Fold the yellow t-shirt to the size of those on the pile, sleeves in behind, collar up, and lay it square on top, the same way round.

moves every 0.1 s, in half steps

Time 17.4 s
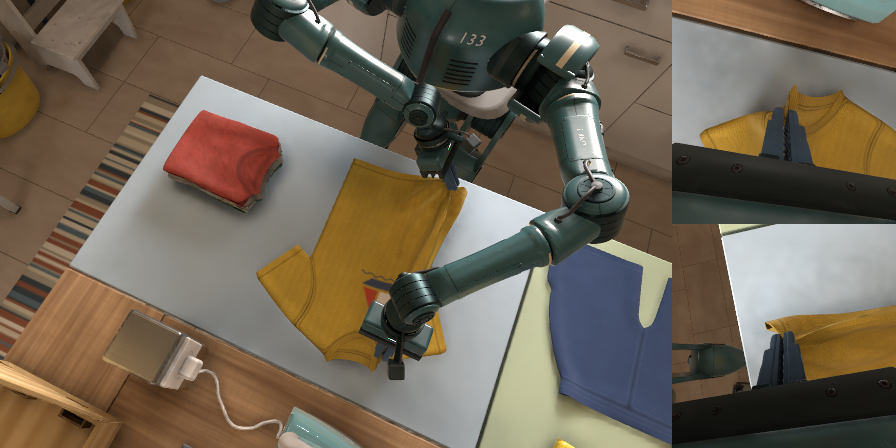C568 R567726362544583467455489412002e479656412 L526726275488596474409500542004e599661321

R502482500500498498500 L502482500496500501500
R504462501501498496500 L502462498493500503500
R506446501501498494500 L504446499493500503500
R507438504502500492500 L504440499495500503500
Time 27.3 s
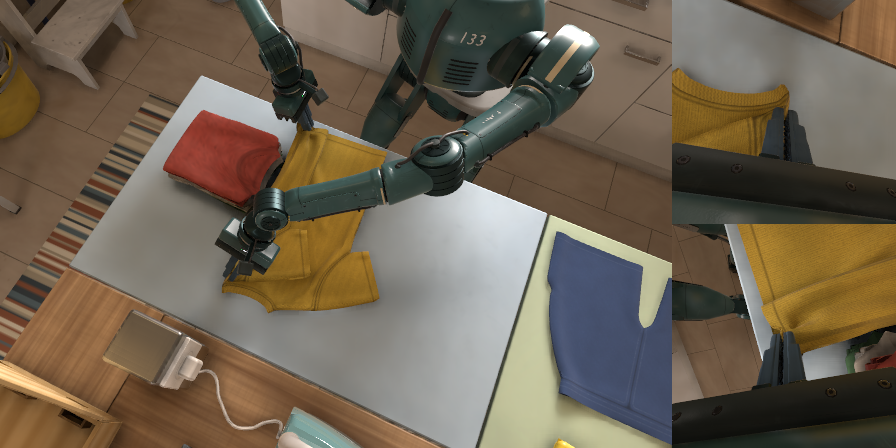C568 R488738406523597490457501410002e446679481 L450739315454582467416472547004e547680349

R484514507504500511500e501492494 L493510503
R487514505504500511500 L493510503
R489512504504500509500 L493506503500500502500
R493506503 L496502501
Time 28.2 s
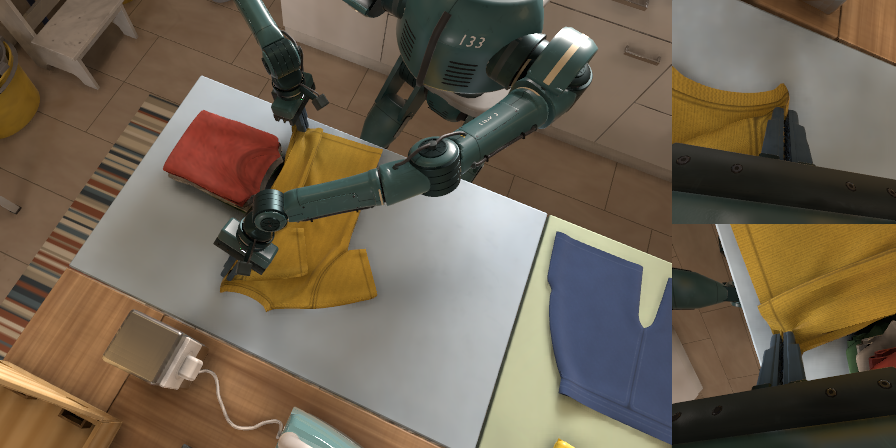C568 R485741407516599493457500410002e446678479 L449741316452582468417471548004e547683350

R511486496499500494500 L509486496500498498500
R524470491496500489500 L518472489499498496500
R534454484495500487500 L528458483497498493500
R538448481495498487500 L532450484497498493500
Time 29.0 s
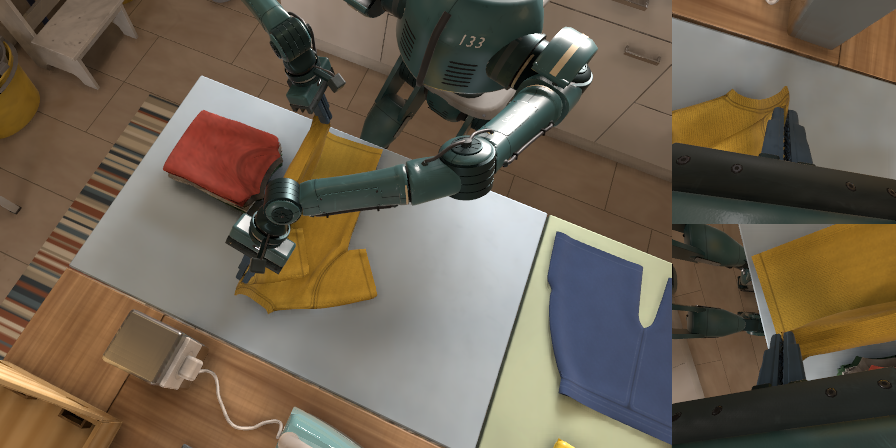C568 R500721400531594485458500409002e446674474 L461722310460584463414479546004e556668342

R549438477494500489500e504470472 L543438478499500496500
R552438476496500489500 L544436476497500495500
R554432474496500489500 L548434475497498495500
R557428473496500491500 L550430473499498496500
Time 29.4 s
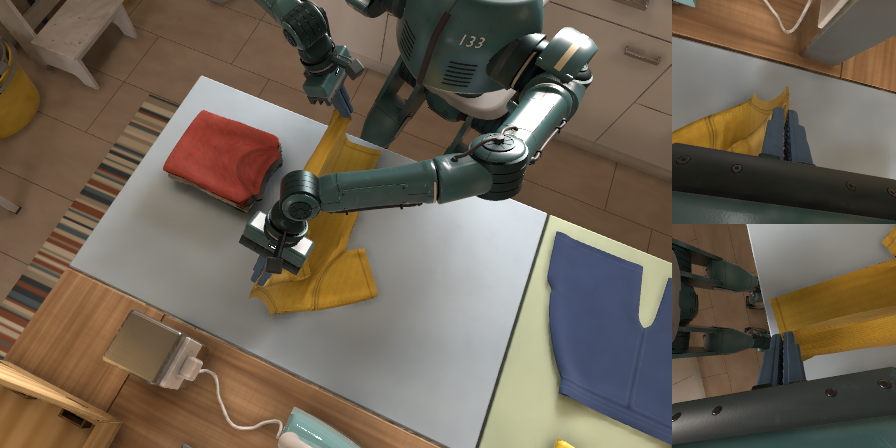C568 R511707395538591482457500409002e447667466 L471709305463585462413482546004e564659338

R558424473496500491500 L555426470499498496500
R561422471498500491500 L557422471497498495500
R561420469498500491500e522454449 L559420471
R563420470496500491500e528450453 L559420469497498495500
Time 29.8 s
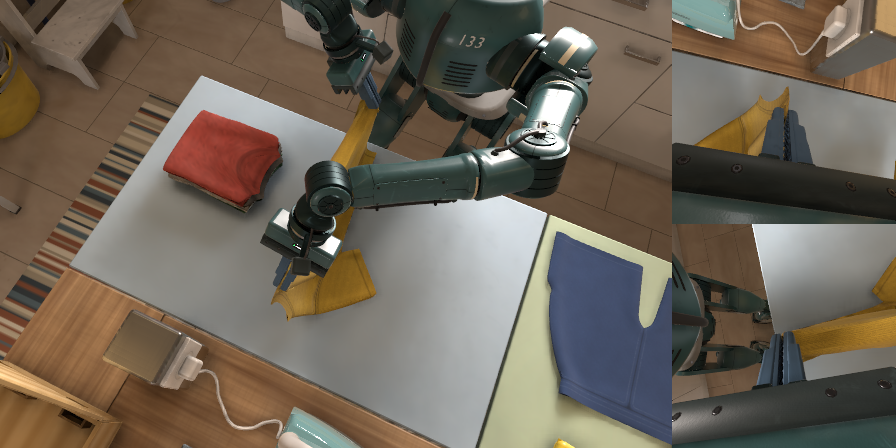C568 R524690388543588480457500410002e451659455 L483692298465585460412485545004e574651335

R565422470496500491500 L562422468
R565422470496500489500 L562422468499498496500
R566424468496500489500 L562426468497498495500
R564428468496500491500 L562428468497498495500
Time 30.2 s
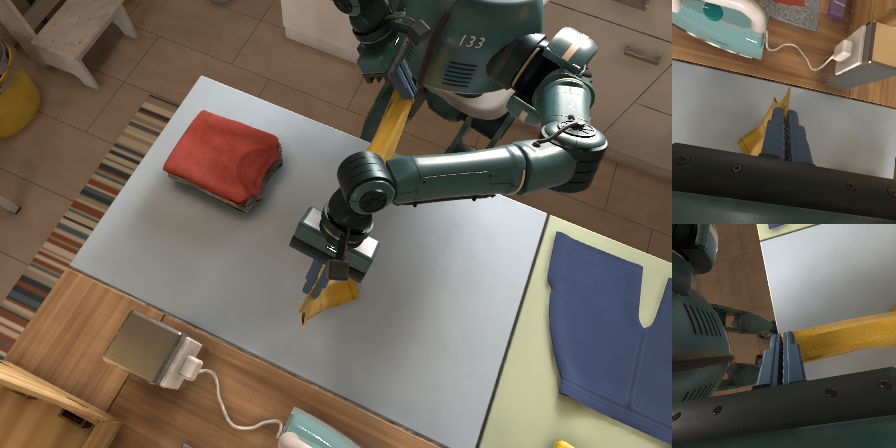C568 R538674381549584477457500410002e458650445 L496676292468585458411489545004e583644334

R563434470496500491500 L559434469497500495500
R561440469496500491500 L559438469497498495500e529474506
R559446471496500491500 L557448469497498495500
R557454473496500491500 L557454471497498495500
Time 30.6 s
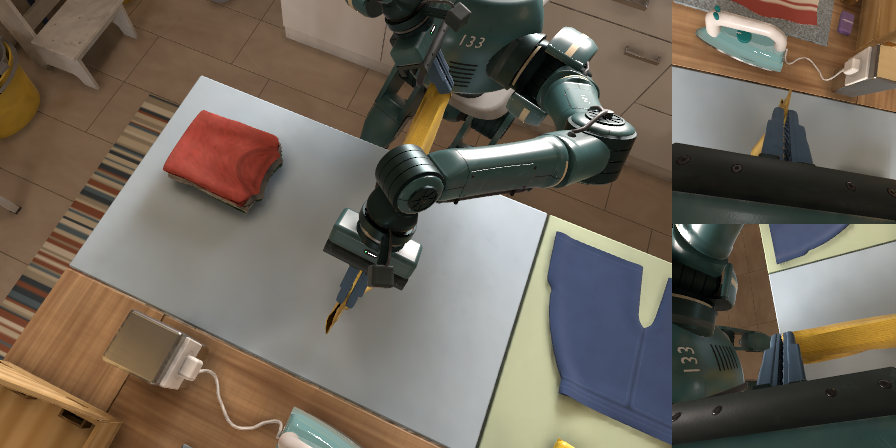C568 R550661375554580475457500409002e466643436 L509663285471585457411492544004e590639334

R555464472496500489500 L553464472
R552472474496500491500 L550472473499498496500
R550480475495500493500e533482476 L550478473497498495500
R550484475497500493500 L548484475
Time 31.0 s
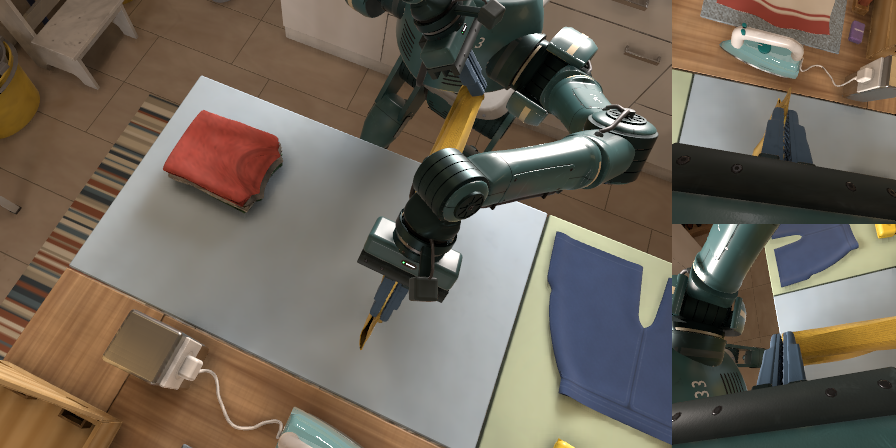C568 R561656369558576472458500409002e474639430 L520658280474585455410495543004e596638334

R550488475499500494500 L550488475
R550490475499500496500 L550490475498500498500
R549490477497500495500 L548490475
R549490477497500495500 L548490475498498498500
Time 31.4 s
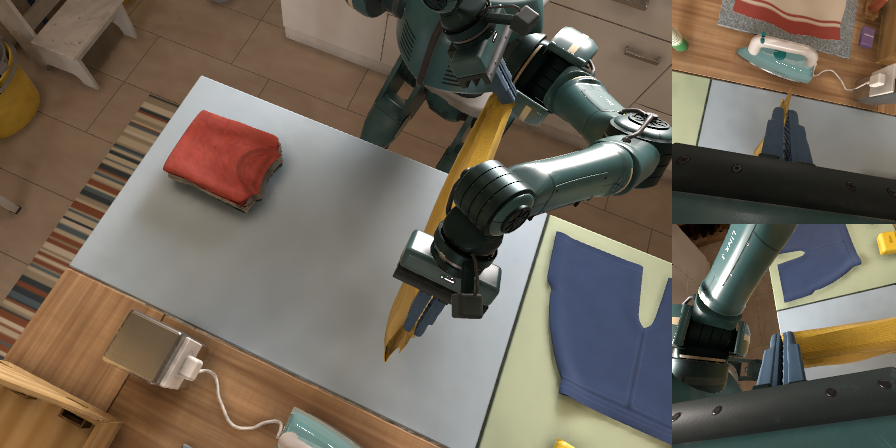C568 R572653364561574472458500409002e481637424 L530656275475585455410496543004e603638332

R545490478497500495500 L546490477498498498500
R543492478499500496500 L543492478
R538494481499500494500 L539494479496500497500
R534494484499500494500 L532494482
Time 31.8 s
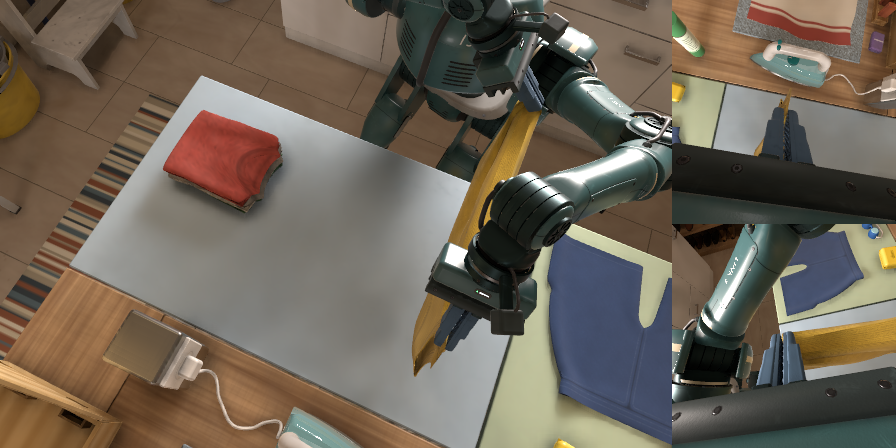C568 R581652360564572471458500409002e489636419 L539654270476585453410499543004e609639332

R527496487497500495500 L527494487
R520496490497500495500 L520496490498498500500
R513498495 L511498494
hold
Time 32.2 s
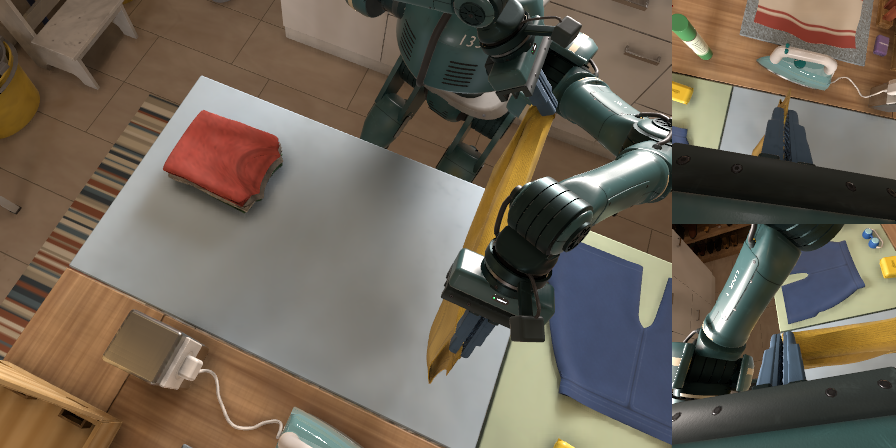C568 R584651358565570470458500409002e492636417 L542653268477585452409499542004e611639331

hold
hold
hold
hold
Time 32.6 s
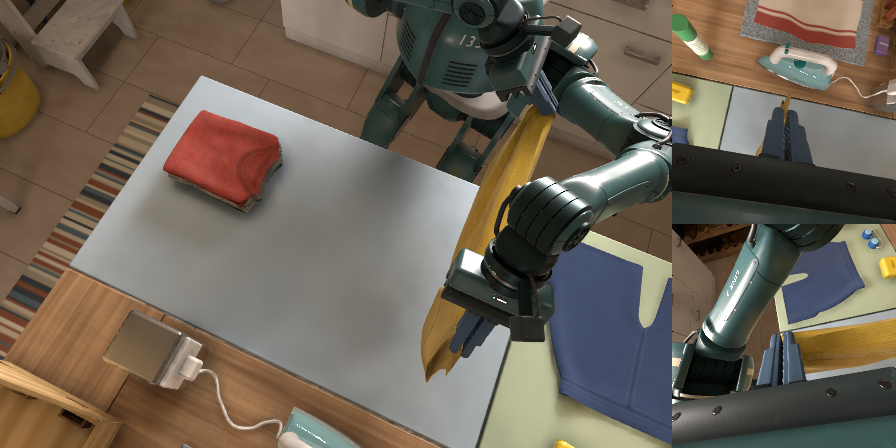C568 R584651358565570470458500409002e492636417 L542653268477585452409499542004e611639331

R498500502 L498498498498500498500
hold
hold
R500500500
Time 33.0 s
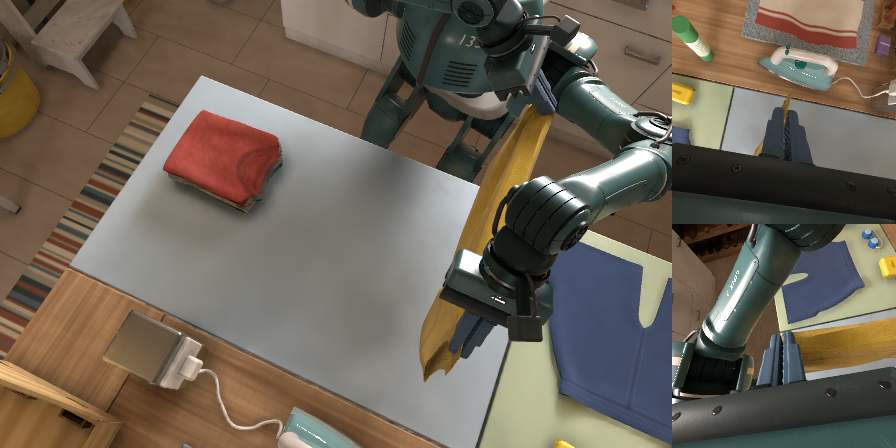C568 R584651358565570470458500409002e491636417 L542653268478585452409500542004e611639332

hold
hold
R493514505 L493514505
R486526509 L486526509e506502499
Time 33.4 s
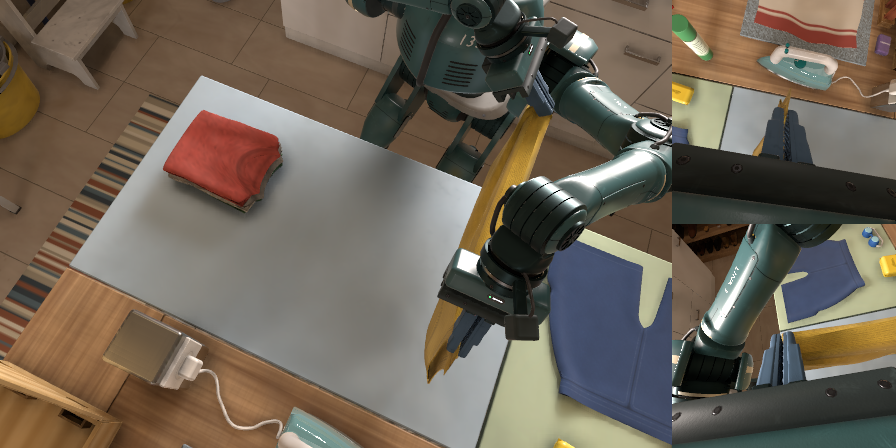C568 R583653358565570470458500409002e491637417 L541655269478585452409500542004e611639331

R479536512 L480536510e504504499
R477538514 L477538514
R474540515 L477540514
R473538515 L475540513
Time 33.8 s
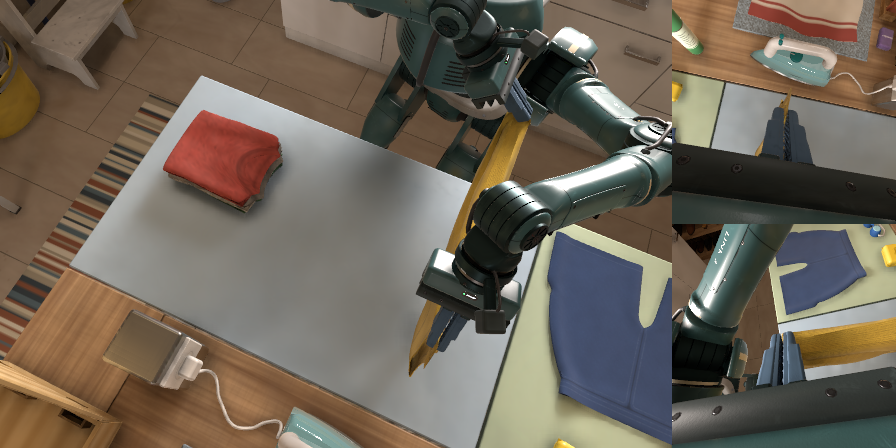C568 R578661361565569470458500409002e484640419 L537663272478585452409500542004e612641331

R472538517500500498500 L471540514
R470540516e465514520 L468538518
R468540516e465514522 L468538518
R468538518 L468538516
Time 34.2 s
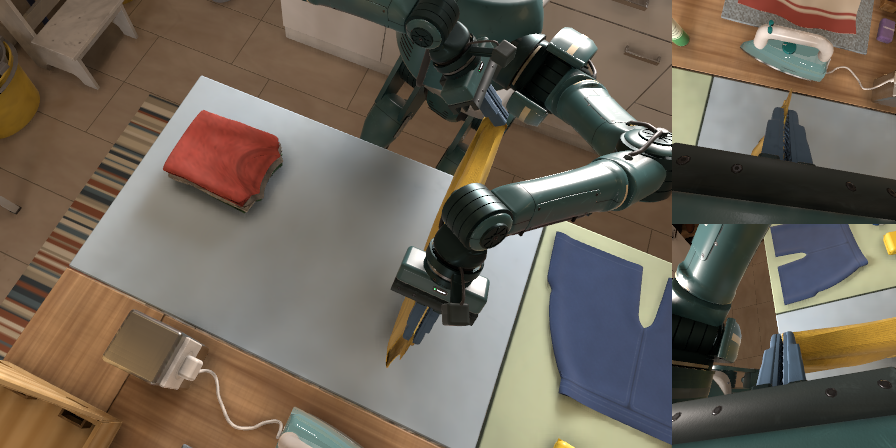C568 R572669365566569469458500409002e476643423 L530671275478585452409500542004e609642330

R466538518 L466538518
R463538519 L463540519
R462540519500500498500 L463540519
R462540519 L464538517
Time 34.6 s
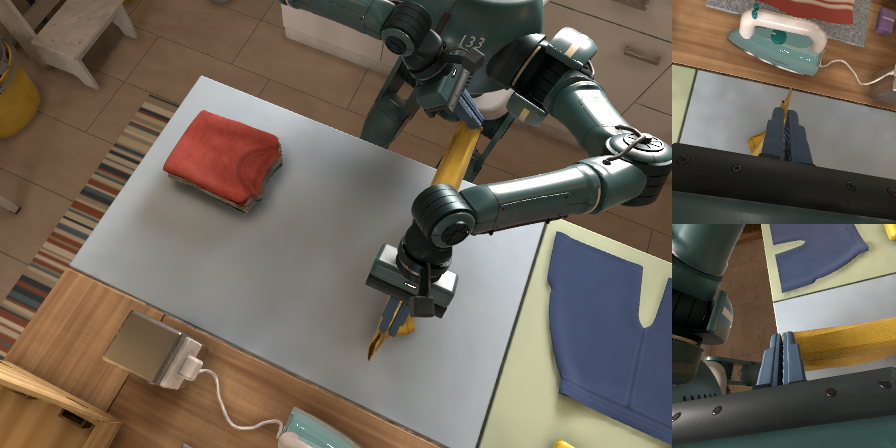C568 R564678369566568469457500410002e468648428 L523680279478585452409500542004e605644329

R462540519 L462538519
R462540519500500500500 L462538519
R462538519 L462540519
R462538519 L462538519e471504502
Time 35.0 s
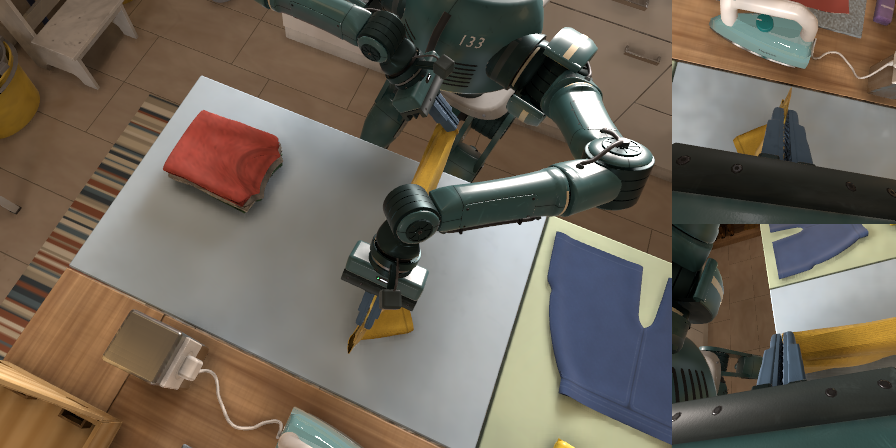C568 R556686373566568469457500410002e461655434 L514688283478585452409500542004e599646328

R462538519 L463538519e469504502
R461538521500500498500 L463536519e469506502
R463536519 L463536519e469510502
R463536519 L464536517e469512502
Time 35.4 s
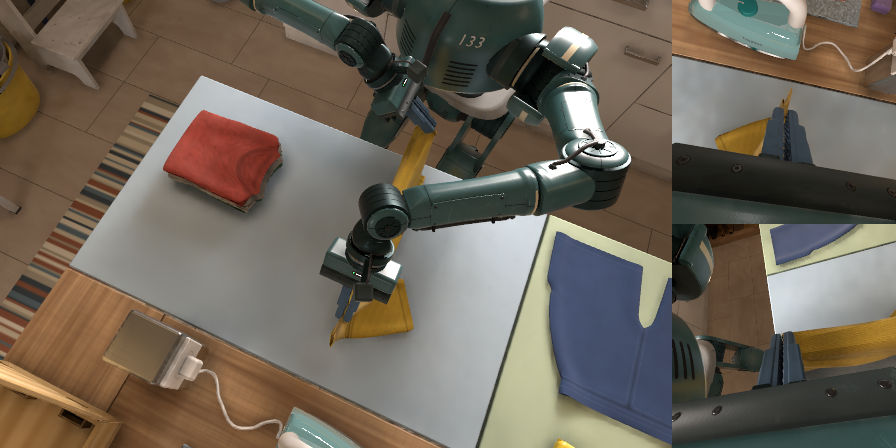C568 R548694377567567469457500410002e454661441 L506696287478585452409501542004e593647329

R464536517 L464534517e469512504
R466534518 L466534516e469512504
R466534518500498500500 L466534518e468512506
R466534516 L466534518
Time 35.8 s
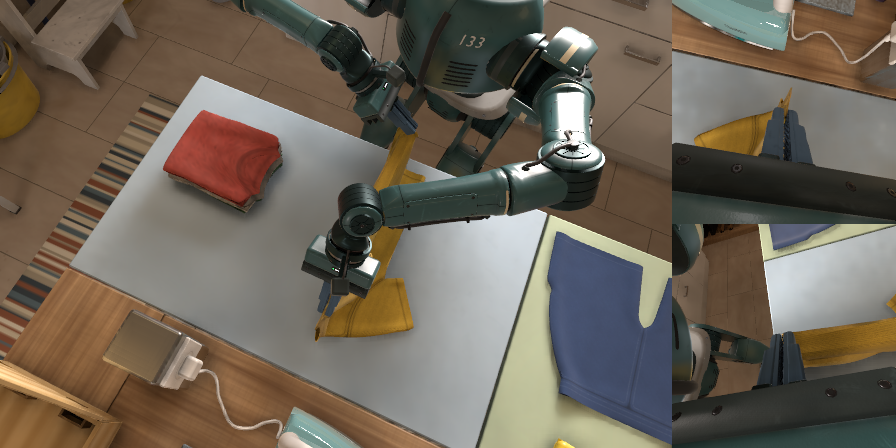C568 R540702380567567469458500409002e450668448 L499703291478585452409501542004e585650330

R466536518500500498500 L466534518502500502500
R464536517 L466536518
R463536519 L466536518
R463536519500500500500 L464536517
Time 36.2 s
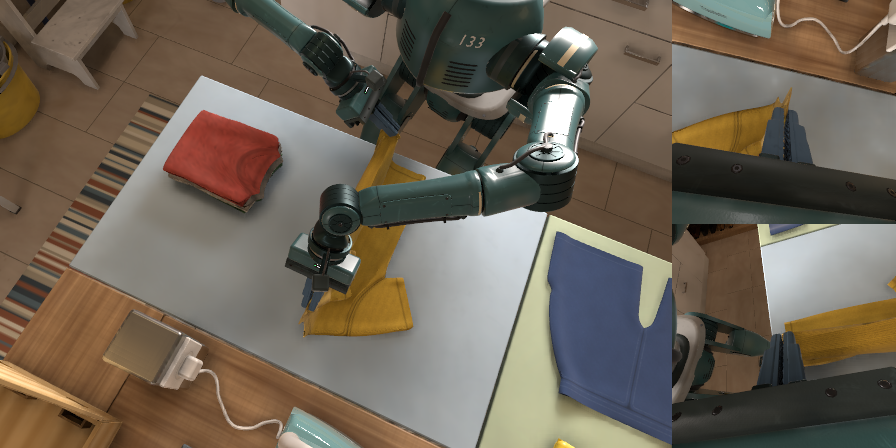C568 R533709384568567469458500409002e447675457 L492710294477585452409499542004e579654331

R462536519 L463536519
R462536519 L463536519
R463536519500500498500 L463536519
R464536517 L464536517
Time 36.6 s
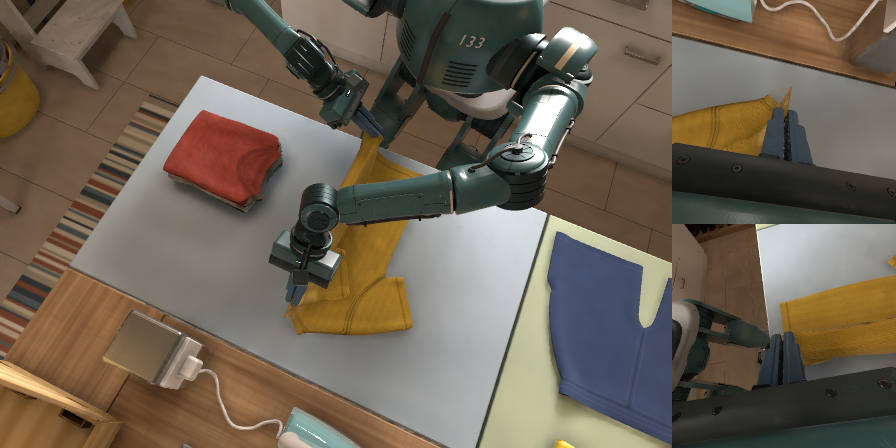C568 R525717388568566468458500409002e445681466 L484718298477585452409499542004e571658333

R464534517 L464534517
R464534517500500500500 L466532518
R466532518e500510541 L468532518
R468532516 L468530516
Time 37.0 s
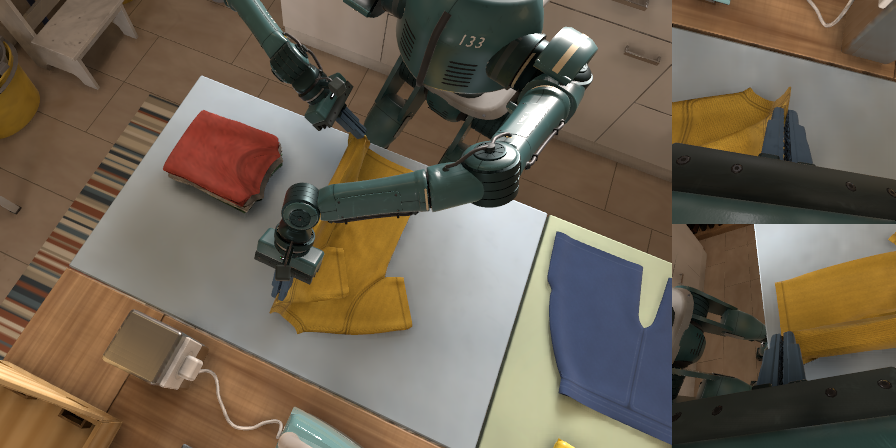C568 R518724392568566468458500409002e446685475 L477725302477585452409500542004e563664337

R469528514500500500500 L471530514
R471528514500500498500 L471528514
R473526513 L473526515
R475524511 L475522513
